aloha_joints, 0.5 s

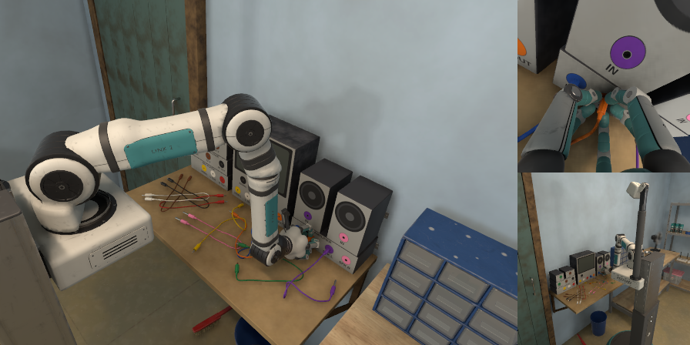R joints 30 72 102 -31 -60 111, 661 -214 46, 90 0 -43, -14 -95 -28, 24, tips 0 -19 145, 15 -4 144, 10 16 145, -13 18 145, -20 -8 145. Torso joints 893. Base. Camera -96 -623 853, 63 55 -55, 69 -73 7
[0.518, 1.258, 1.778, -0.542, -1.041, 1.945, 0.15, 0.000, -0.019, 0.145, 0.015, -0.004, 0.144, 0.010, 0.016, 0.145, -0.013, 0.018, 0.145, -0.020, -0.008, 0.145, 0.893, 0.000, 0.000, 0.000]

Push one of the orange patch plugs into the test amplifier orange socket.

[0.525, 1.238, 1.807, -0.546, -1.051, 1.940, 0.25, 0.000, -0.028, 0.147, 0.032, -0.011, 0.147, 0.016, 0.023, 0.146, -0.016, 0.022, 0.147, -0.029, -0.009, 0.148, 0.894, 0.000, 0.000, 0.000]
